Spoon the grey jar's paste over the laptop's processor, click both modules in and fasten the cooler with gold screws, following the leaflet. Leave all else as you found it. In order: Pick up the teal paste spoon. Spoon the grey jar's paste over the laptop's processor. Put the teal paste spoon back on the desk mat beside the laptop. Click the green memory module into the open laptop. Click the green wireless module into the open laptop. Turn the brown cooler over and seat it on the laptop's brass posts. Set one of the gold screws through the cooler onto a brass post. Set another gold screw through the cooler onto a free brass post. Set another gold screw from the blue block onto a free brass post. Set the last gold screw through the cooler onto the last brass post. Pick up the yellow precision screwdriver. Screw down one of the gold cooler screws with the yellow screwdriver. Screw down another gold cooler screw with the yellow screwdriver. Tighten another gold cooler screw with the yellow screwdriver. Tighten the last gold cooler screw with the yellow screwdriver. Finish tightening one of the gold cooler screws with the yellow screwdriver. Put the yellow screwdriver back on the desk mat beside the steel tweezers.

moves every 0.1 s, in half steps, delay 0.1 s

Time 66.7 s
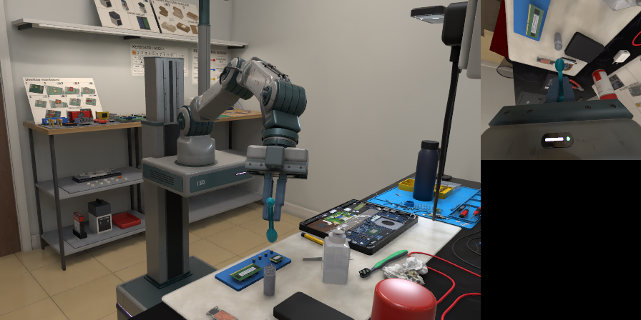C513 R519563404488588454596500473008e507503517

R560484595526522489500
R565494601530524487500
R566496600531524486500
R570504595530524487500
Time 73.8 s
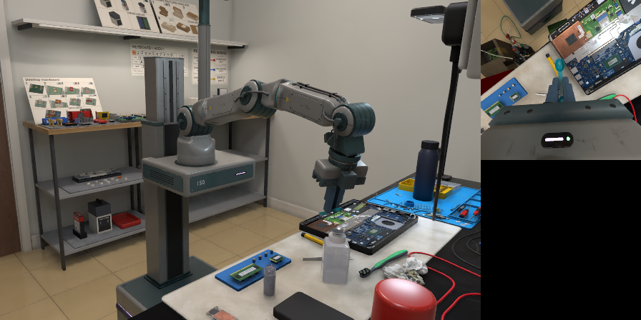C513 R559580457490596526595502532008e520518518

R463508499511434505500
R464512498510434508500
R464514498509434513500
R468520495508436519500
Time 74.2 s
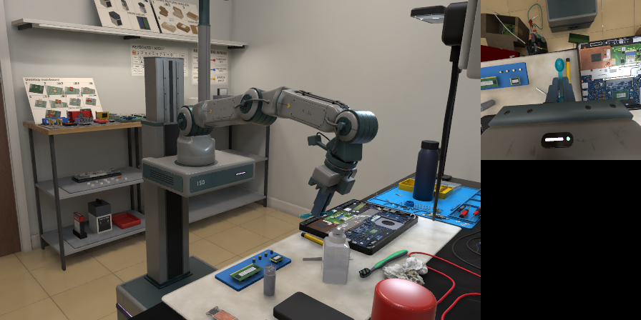C513 R551582457473593525569501573008e520523517

R469524497509438523500
R472526498506438527500
R475528495506438527500
R478528496505440525500
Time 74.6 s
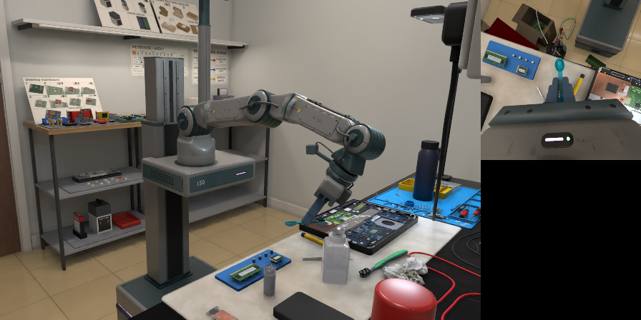C513 R544587456449585513529503596008e525525520

R481530494505442525500
R484526494504444524500
R489528495502460518500
R492528498500478510500
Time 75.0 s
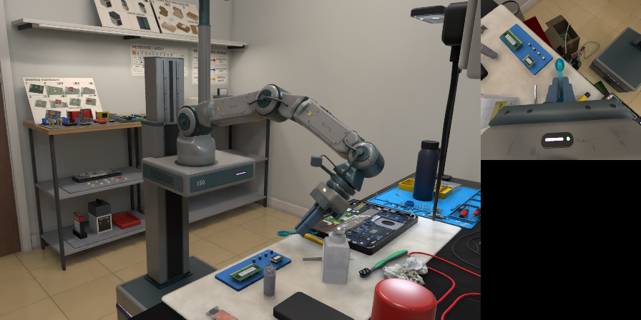C513 R540593455434574492488500599008e532521528

R496534498501490504500
R500534500500496500514
R500524500
hold
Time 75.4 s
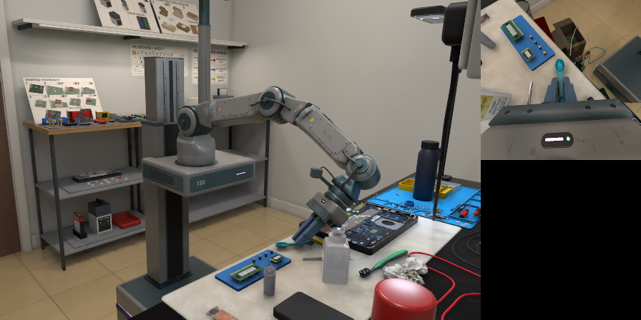C513 R540600454432572487481500598022e534523529

hold
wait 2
R498482501499508498500
R495464503499518496503
R490462507499540488500
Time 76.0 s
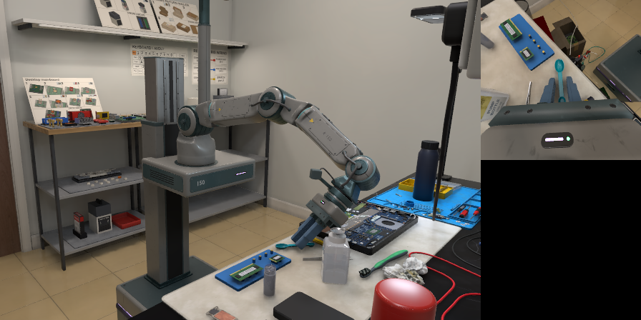C513 R540599454432573488483500599022e534523529

R488474508496560481500
R487484509497572478500
R488482511496576476500
R491484508494576477500
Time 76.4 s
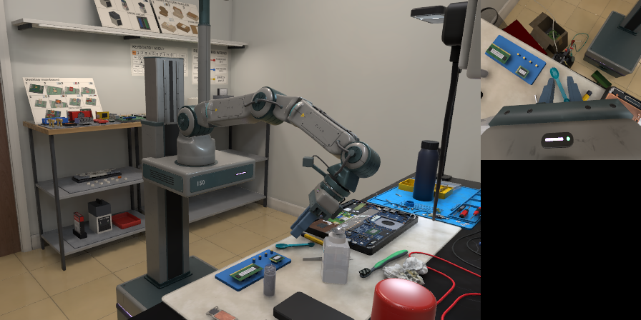C513 R538593456441580511522503598025e527523522

R493486507491574477500
R496492505485572479500e472444498
R497492507479572480500
R499494503476572483500
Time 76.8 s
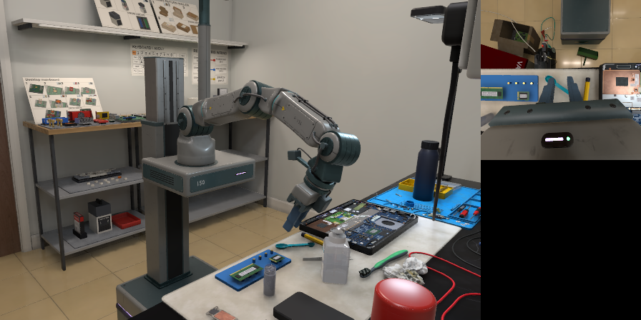C513 R536591458467590529569502572025e519517518

R497494499477572484500
R499498498484572487500
R500500500495572489500
R497500499509572492500
